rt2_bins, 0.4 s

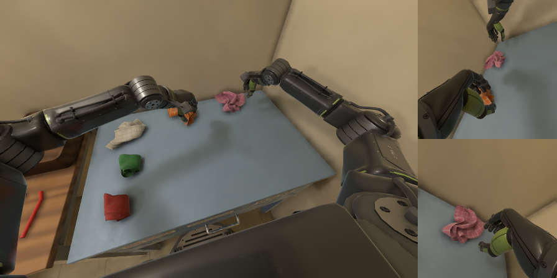R 639 -363 961, 22 -1 -98, 97 -11 21, 33, tips 15 23 125, 21 71 126, 4 71 126, -12 71 122, -28 74 110. L 525 -57 983, 12 -11 -99, -70 69 -16, 36, tips 15 -21 124, 21 -72 125, 4 -73 125, -13 -74 122, -28 -75 109. Base. Head -15 52. Camera 96 -21 1374, 59 -16 -79, -26 -97 0

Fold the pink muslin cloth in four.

0 149 151 112 128 116 170 167 128 128 128 128 128 128 128 128 128 128 128 128 128 128 128 128 128 128 128 128 128 159 128 128 128 128 128 128 128 128 128 128 128 128 128 128 128 128 128 128 128 128
